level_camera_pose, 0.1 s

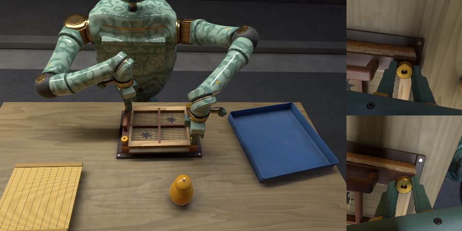R -152 712 657, 2 100 0, -45 1 89, 24. L 116 710 505, 0 100 1, -6 1 -100, 25. Base. Camera 800, 4 76 65, 100 -5 0
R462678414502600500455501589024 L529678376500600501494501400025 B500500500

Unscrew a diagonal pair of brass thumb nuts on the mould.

R462679414501600500456501590012 L529678376499600500494500400012
